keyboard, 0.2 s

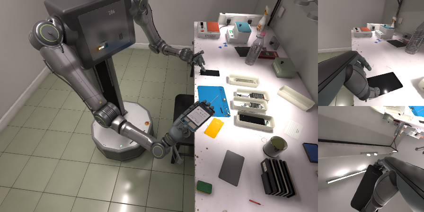R 153 558 411, 26 -96 -9, 71 13 69, 114, tips 18 -26 140, 25 137 141, 5 137 142, -15 137 138, -33 127 119. L 342 855 1109, 61 79 -9, -14 -1 -99, 41, tips 18 -15 148, 17 -96 149, 8 -52 88, -11 -47 79, -25 -46 71. Camera 1658, -1 77 64, 100 1 0

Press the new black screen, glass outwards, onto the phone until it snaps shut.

L> d13 f6 s4
